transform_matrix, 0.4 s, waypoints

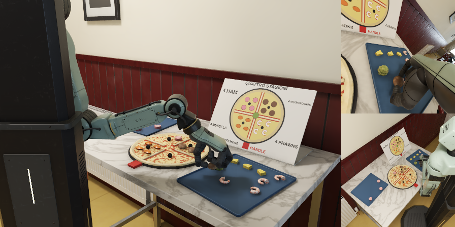R 37 -530 894, 0 0 -100, -12 -99 0, 16, tips 22 32 128, 23 81 130, 8 53 77, -13 50 68. Base. Camera -917 -423 1390, 96 4 -29, 3 -100 -1
matrix: 0.993 -0.120 0.000 0.037 -0.120 -0.993 -0.001 -0.530 0.001 0.001 -1.000 0.894; gripper: 0.016; thumb: 0.022 0.032 0.128; index: 0.023 0.081 0.130; middle: 0.008 0.053 0.077; ring: -0.013 0.050 0.068
base: 0.000 0.000 0.000

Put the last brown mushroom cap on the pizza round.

matrix: 0.993 -0.120 0.001 0.061 -0.120 -0.993 -0.001 -0.524 0.001 0.001 -1.000 0.900; gripper: 0.001; thumb: 0.023 0.037 0.127; index: 0.024 0.076 0.128; middle: 0.008 0.055 0.076; ring: -0.013 0.052 0.068
base: 0.001 0.000 0.000
